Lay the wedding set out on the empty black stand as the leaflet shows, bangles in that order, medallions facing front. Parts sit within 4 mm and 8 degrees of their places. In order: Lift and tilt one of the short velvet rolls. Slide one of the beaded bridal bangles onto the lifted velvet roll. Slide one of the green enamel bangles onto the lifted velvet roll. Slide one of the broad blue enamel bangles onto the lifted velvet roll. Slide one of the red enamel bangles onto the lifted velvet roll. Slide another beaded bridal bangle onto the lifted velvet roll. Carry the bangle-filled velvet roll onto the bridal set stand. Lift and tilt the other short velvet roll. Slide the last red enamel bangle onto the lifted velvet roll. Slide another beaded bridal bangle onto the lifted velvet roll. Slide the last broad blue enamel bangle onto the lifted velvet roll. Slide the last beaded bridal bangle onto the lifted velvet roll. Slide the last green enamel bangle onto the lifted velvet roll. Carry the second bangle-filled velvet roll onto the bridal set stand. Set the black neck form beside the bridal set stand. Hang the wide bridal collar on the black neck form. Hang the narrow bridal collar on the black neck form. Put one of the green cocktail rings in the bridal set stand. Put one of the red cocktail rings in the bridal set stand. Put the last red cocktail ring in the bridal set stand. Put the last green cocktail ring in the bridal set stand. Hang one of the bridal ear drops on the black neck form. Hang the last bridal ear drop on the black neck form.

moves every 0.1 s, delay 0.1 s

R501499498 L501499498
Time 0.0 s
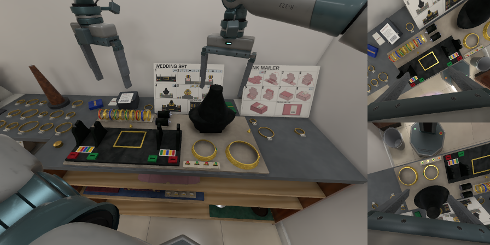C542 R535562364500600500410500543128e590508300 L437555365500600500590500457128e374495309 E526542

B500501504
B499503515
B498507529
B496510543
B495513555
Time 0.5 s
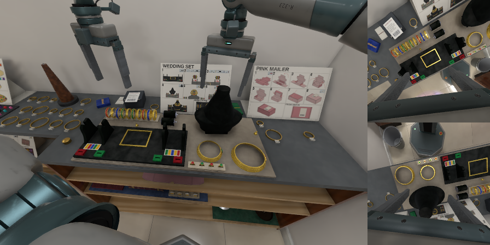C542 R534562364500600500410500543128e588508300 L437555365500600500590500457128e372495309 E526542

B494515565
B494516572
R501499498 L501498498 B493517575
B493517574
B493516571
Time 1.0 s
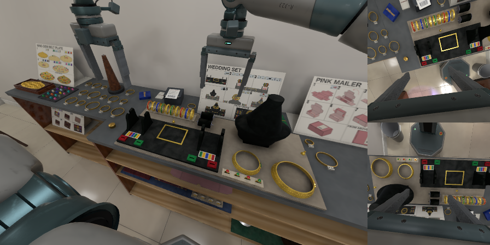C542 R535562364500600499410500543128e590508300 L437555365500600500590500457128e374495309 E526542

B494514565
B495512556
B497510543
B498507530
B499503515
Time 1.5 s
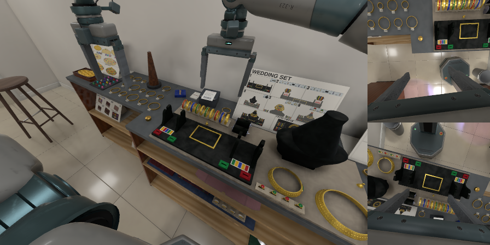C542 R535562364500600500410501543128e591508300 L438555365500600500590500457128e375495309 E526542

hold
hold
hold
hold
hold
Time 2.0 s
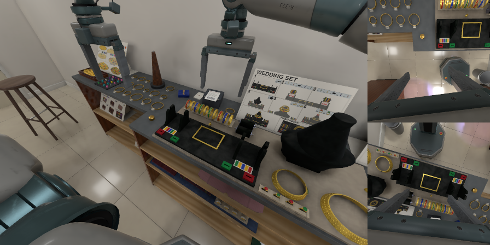C542 R535562364500600500410500543128e589508300 L437555365500600500590500457128e373495309 E526542

hold
hold
hold
R501499498 E496500
E476503
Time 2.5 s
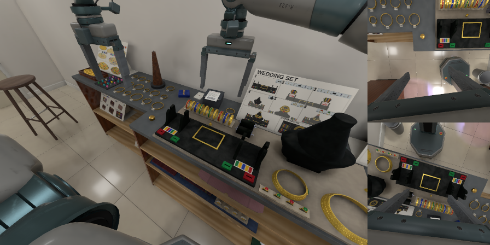C542 R534562364500600500409500542128e589508300 L437555365500600500591500458128e374495309 E526542

E445506
E414509
E396511
E400511
E425508
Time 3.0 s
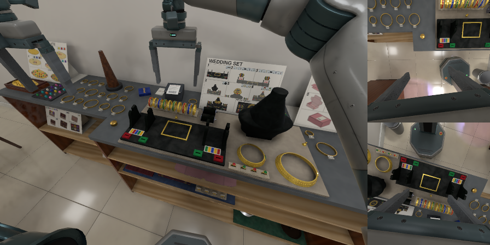C544 R479562367500600500400500503128e554507330 L389554329500600500600500497128e353494252 E502545

hold
hold
hold
hold
hold
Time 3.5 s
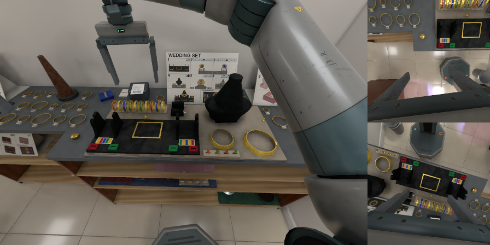C545 R459561362500600500401500488128e539507337 L375554312500600500599500511128e351494230 E494546

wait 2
L501499499
L501499500501500500500
L500500502502500500500
L499500504504499499500
L498501507506499499500e497504497
L497501510507499498500e497505495
L497501512509499498500e497506494
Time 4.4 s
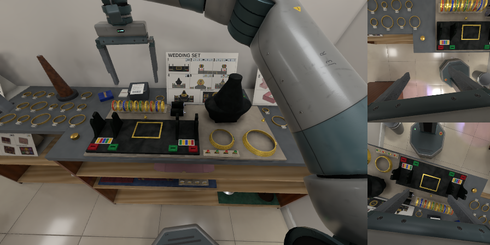C545 R459561362500600500401500488128e539507337 L374555314501600505599498512128e350495229 E494546

L496501515511498497500e495509493
L496500518513498497500e493512491
L494500521514498497500e492514491
L494499524516498497500e492516490
L493498527518498496500e492517489
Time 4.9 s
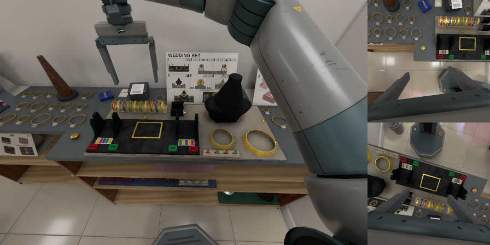C545 R459561362500600500401500488128e539507337 L372555322505598521599492514128e347500224 E494546

L494496529520498496500e491519488
L493493531521499496500e490522488
L494490532522499495500e489525489
L494487534524499495500e490525489
L496483535526499495500e490528490
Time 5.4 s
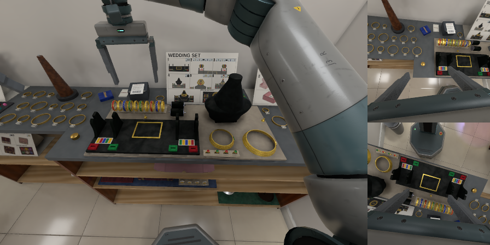C545 R459561362500600500401500488128e539507337 L368553335511586549597481512128e344509219 E494546

L497480536527500495500e489531491
L499475536528501494500e489534494
L501471535529502494500e490534496
L504466533530502494500e490536498
L507461531532503494500e491536500
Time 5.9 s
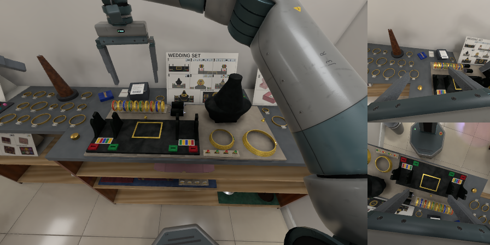C545 R459561362500600500401500488128e539507337 L367544351518559579595470501128e339523216 E494546

L509456528533504495500e491539503
L509453525535504498500
L507450522537504503500
L504449520539504510500e493544518
L501453517538503518500e494544521
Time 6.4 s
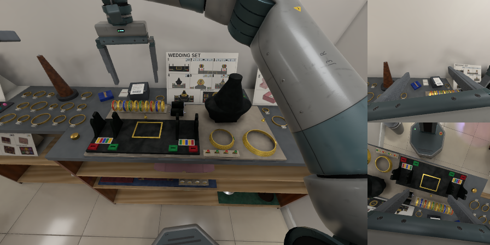C545 R459561362500600500401500488128e539507337 L370525363524514596594473480128e336539218 E494546

L502459514537501524500e496543524
L505466510535499528500e497537526
L513470507534499530500e499533527
L522474504533499531500e500529529
L532476502534500533500e502529534
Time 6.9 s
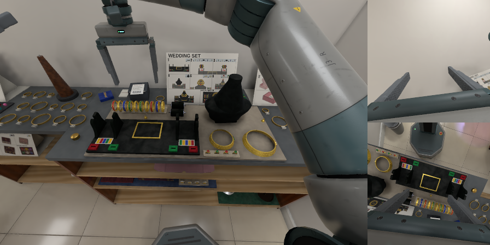C545 R459562362500600500401500488128e539507337 L371511368529474592595521476128e335554228 E494546

L540479499535500535500e503525535
L546483496534500535500
L551487492535501536500
L557491489536502537500
L561498487536503538500e507509538
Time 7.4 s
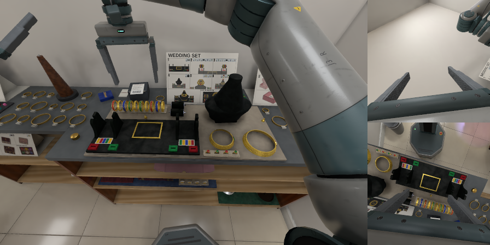C545 R459561362500600500401500488128e539507337 L389503368550451572569572501128e337562242 E494546

L565506485536504538500e508504539
L567515484535506539500e508499537
L566525484535507539500e510497540
L564534485534509540500e511495540
L561543486532510540500e512491540
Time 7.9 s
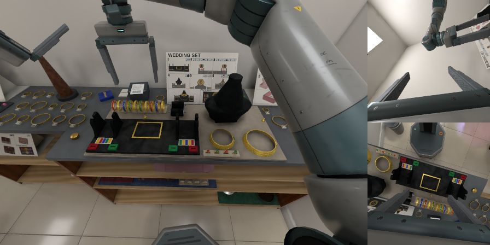C545 R459561362500600500401500488128e539507337 L416508362581459542522588542128e340562258 E494546

L555550488531511540500e512488537
L547556490529512540500e513485537
L538560493527513539500e514485536
L528562496525514539500e514483533
L519562499523515539500e515479533
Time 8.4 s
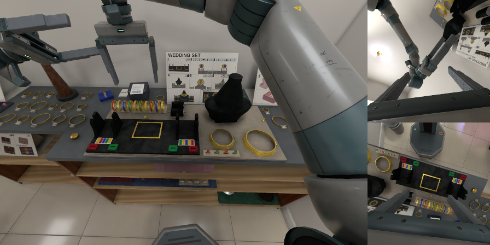C545 R459561362500600500401500488128e539507337 L437531358599501516487563577128e345556272 E494546

L509561501521515539500e515478531
L499557503519514538500e515478528
L490553505517514537500e515477525
L482547507515514536500e515476523
L476541508512513536500e516474523
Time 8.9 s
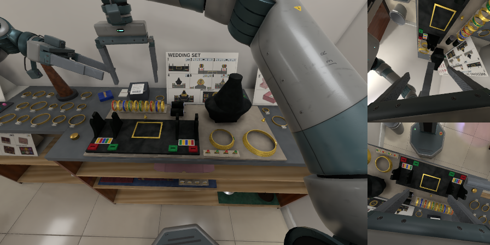C545 R459561362500600500401500489128e539507336 L438556360586551503481527594128e351546283 E494546

L470533510510512534500
L467527510508511533500
L464520509507510531500
L463513509506509529500
L463508508505508527500e513476512
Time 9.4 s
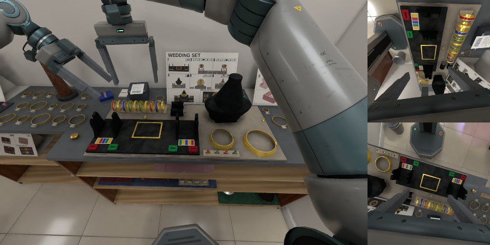C545 R459561362500600500401500488128e539507336 L424569364553585500490506599128e356537290 E494546

L464503507503507525500e513478511
L466499506502506524500
L468495505502504521500
L471493504501504519500
L474492503501503516500
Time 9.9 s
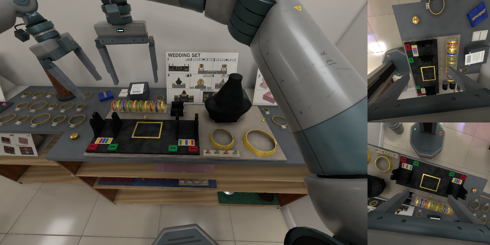C545 R459561362500600500401500488128e539507336 L408570367521598500499500600128e361529293 E494546

L478492502500502514500
L483492501500502512500
L487493500500501509500
L491494500501501507500
L495496499
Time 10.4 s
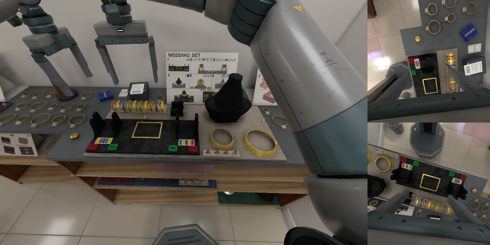C545 R458561362500600500401500488128e539507336 L400568368503600500502500600128e363525295 E494546

L498498499
hold
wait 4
L502498498
L503497498
hold
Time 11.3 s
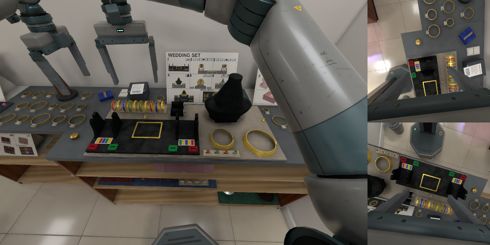C545 R459561362500600500401500488128e539507336 L398567368500600500502500600128e363524295 E494546

L502498498
hold
hold
R505504502500504500500 L503503503e504495503
R510509505500509500500 L505509508e507494506
R517515509500515500500 L510520518e513500515
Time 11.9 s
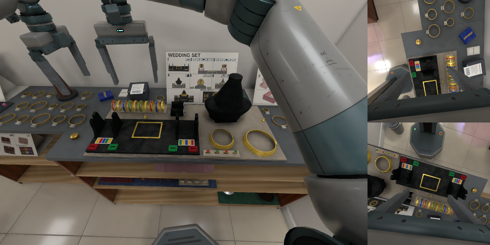C545 R459562362500600500400500491128e540507337 L399568369500600500502500600128e364523295 E494546

R521520513500519500500 L514530527500500500460e518509523
R524523515500522500500 L517539534500500500460e523516530
R524525515500523500460 L517543538500500500465e526519531
R524524515500523500460 L518545540
R524524514500523500460 L518545540
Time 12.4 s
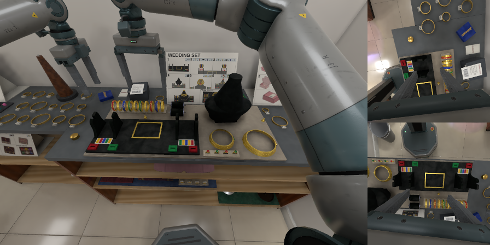C545 R467571368500600500402500520095e548511340 L404582382501600499502501600075e372528306 E494546

R524523514500523500460 L519545540
R524524514501523500460 L519545540
R524524514501523500470 L518543538
R524524515501523500500 L516540535
R524524514500523501500 L513531527
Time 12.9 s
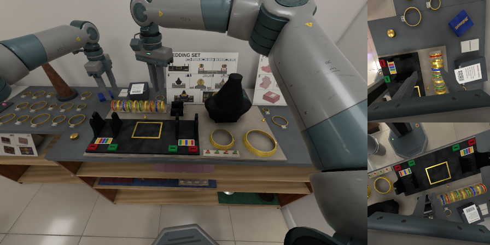C545 R477582375500600500415500552018e557515342 L412602399501600499502501600075e388539319 E494546

R523524514500523501500 L509521518
R523524514500523500500 L505509509
R523524514500523500500
R523525514500523500500
R523525514500523500500e512512503
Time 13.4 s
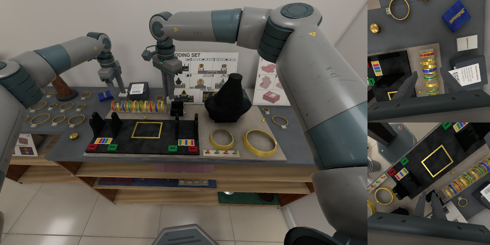C545 R486593381500600500437500578018e564521344 L414609405500600500502500600075e393542322 E494546

R523525515500523500500 L501499499
R523525514500523500500
R523526514501523500500
R523525514501523500500
R522526514501523500500
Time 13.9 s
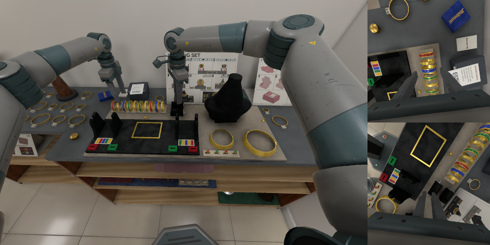C545 R496604388500600500468500595018e569526345 L414610406500600500502500600075e393542322 E494546

R521526513500523500500
R519527512500522500500
R516526509500519500500
R510524505501513500500
R505519502
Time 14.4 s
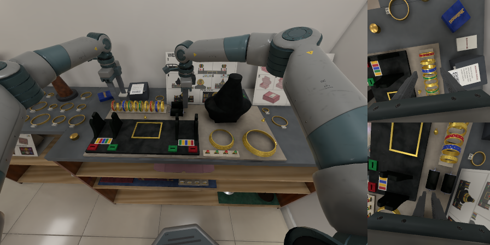C545 R504616393500600499499501600018e573532346 L414609406500600500502500600075e393542322 E494546

R502512500
R501505499500500500500
hold
hold
hold
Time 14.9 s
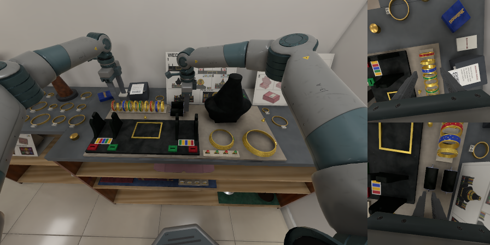C545 R504620394500600500502500600018e573534346 L414609406500600500502500600075e393542322 E494546

hold
hold
R501498498 L500499498
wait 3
R500504499 L507499498
R499509499 L515501498
R499515499 L530504498
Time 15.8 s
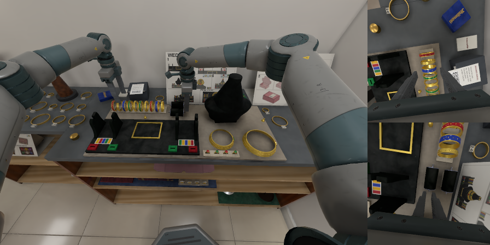C545 R504621394500600500502500600018e573534346 L416610405500600500502500600075e394542322 E494546

R499517499 L540509498
R499517499 L539516498
R499515499 L529522498
L515529498
R499503499500500501482 L507532498
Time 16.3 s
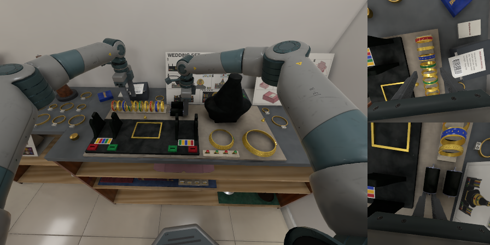C545 R504628394500600500502500600018e571539347 L429617405500600500502500600075e398546325 E494546

R500500499 L502529498
L501523498
L501513499
L501506499
hold
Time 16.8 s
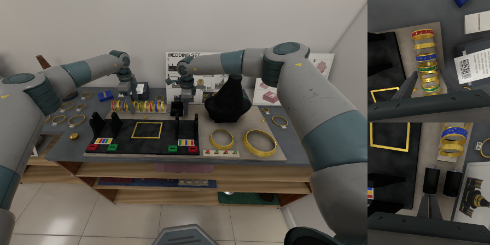C545 R504629394499600500502500600004e572539347 L429627405500600500502500600075e399551325 E494546

L500499498
hold
R500497499
R500491499
R500483499502500500500e498489499
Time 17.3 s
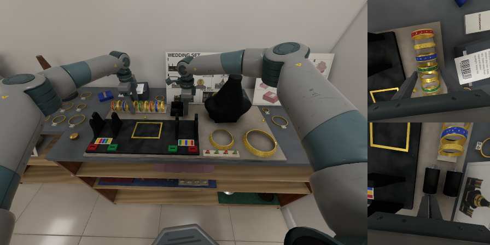C545 R504628394499600500502500600004e572539347 L429627405500600500502500600075e399551325 E494546

R498472500507500500500
R496465500514500499500
R490462502519500499500
R484463503523500499500
R477466506524500500500
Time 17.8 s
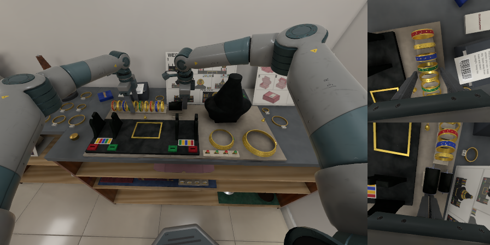C545 R501615395500598520502480598004e574526344 L429627405500600500502500600075e399551325 E494546

R472469507524500500500
R469473509524500500500
R467475509525500499500
R466478509525500499500
R465481509525499499500
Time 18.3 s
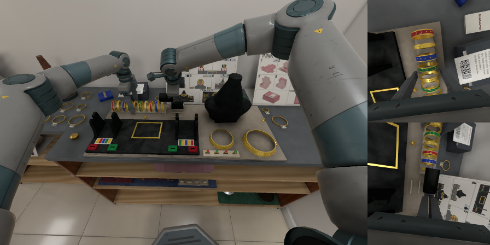C545 R488604399501585553502447585004e564515342 L429627405500600500502500600075e399551325 E494546

R463483510525499500500e456496498
R463486511525500500500
R462489511525500500500
R463492510524500499500
R468497508521499499500
